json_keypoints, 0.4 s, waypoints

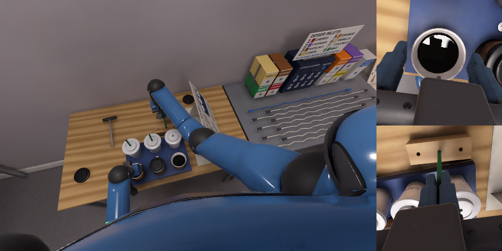R 612 -5 198, 4 0 -100, 1 -100 0, 7. L 374 197 120, 35 0 -94, 0 -100 0, 85. Base. Head -14 60. Camera 95 -16 950, 48 -12 -87, -25 -97 0
{"right": {"points": [607.2, -4.4, 317.7, 612.0, 8.7, 197.8, 612.1, -18.4, 197.9]}, "left": {"points": [331.6, 196.6, 232.3, 373.7, 144.2, 119.9, 374.2, 248.9, 120.0]}, "base": [0.0, 0.0, 0.000], "head": [-0.248, 1.050]}

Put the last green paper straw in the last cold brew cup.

{"right": {"points": [602.7, 12.8, 367.8, 608.4, 22.1, 247.9, 606.1, 1.8, 248.0]}, "left": {"points": [330.3, 200.5, 252.2, 372.3, 152.2, 139.8, 372.7, 248.8, 139.9]}, "base": [-0.1, -0.1, 0.000]}
